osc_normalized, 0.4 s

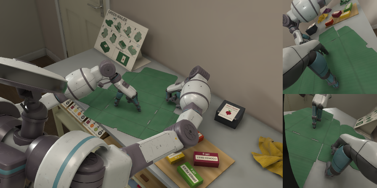R 888 -198 0, -18 -2 -98, 10 99 -4, 6, tips 23 25 135, 30 52 80, 8 50 80. L 743 12 18, 1 -1 -100, -16 99 -1, 82, tips 21 13 152, 21 -125 154, 9 -54 93. Base. Camera -271 -556 1059, 70 34 -63, 45 -89 2

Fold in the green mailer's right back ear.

[0.005, 0.031, 0.135, 0.000, 0.000, 0.000, 1.00, 0.000, 0.000, 0.000, 0.000, 0.000, 0.000, 0.000, 0.000, 0.000, 0.000, 0.000, 0.000, 0.000, 0.000, 0.000, -0.13, -0.001, 0.015, -0.003, 0.000, 0.000, 0.000, 0.000, 0.000, 0.000, 0.000, 0.000, 0.000]
